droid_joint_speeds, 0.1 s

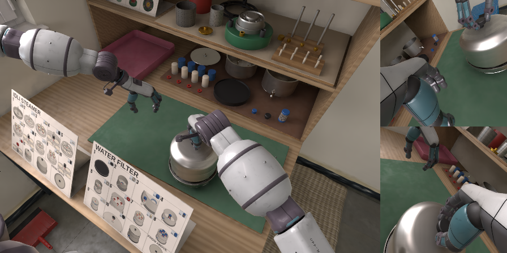R joints 88 47 -73 118 58 -63 28, 649 -43 207, 0 1 -100, 73 68 0, 25, tips 21 34 153, 34 79 154, 8 80 154. L joints 126 63 -122 113 81 -32 10, 675 244 187, 0 0 -100, -73 68 0, 63, tips 21 -16 153, 34 -100 155, 9 -100 155. Torso joints 483. Base. Camera 201 -303 926, 53 34 -77, 58 -82 3

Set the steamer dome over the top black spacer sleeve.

[-0.04, 0.03, -0.01, 0.02, -0.03, 0.02, 0.00, 0.91, 0.000, 0.000, 0.000, 0.000, 0.000, 0.000, 0.000, 0.000, 0.000, 0.00, 0.00, 0.00, 0.00, 0.00, 0.00, 0.00, 0.47, 0.000, 0.000, 0.000, 0.000, 0.000, 0.000, 0.000, 0.000, 0.000, 0.000, 0.000, 0.000, 0.00]
